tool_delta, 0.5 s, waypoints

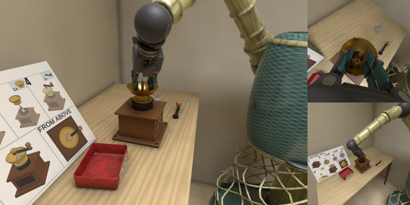R -29 188 606, -12 81 57, 98 0 20, 38. Camera 388, 1 39 92, 100 -3 0

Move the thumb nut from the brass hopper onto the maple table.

R498500503
